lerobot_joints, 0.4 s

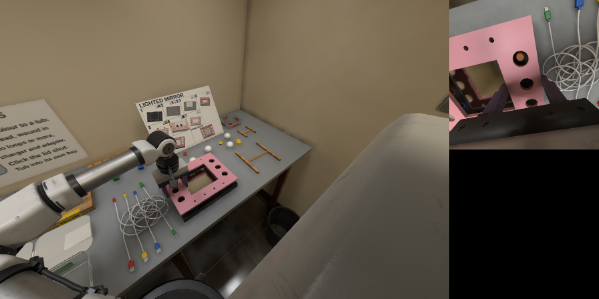R joints -43 98 88 122 83 88 102, 632 -125 70, 1 0 -100, 0 100 0, 67. Torso joints 574. Base. Head -38 40. Camera 237 -52 574, 60 -47 -65, -62 -79 0
{"j1.pos": -43.5, "j2.pos": 97.7, "j3.pos": 88.0, "j4.pos": 121.8, "j5.pos": 82.9, "j6.pos": 87.7, "j7.pos": 101.6, "grip.pos": 61, "t1.pos": 573.6, "forward.pos": 0.0, "left.pos": 0.0, "turn_left.pos": 0.0, "pan.pos": -38.1, "tilt.pos": 40.4}

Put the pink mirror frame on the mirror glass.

{"j1.pos": -43.8, "j2.pos": 97.3, "j3.pos": 88.0, "j4.pos": 121.9, "j5.pos": 83.2, "j6.pos": 87.2, "j7.pos": 101.8, "grip.pos": 51, "t1.pos": 573.7, "forward.pos": 0.0, "left.pos": -0.1, "turn_left.pos": 0.0, "pan.pos": -38.1, "tilt.pos": 40.4}
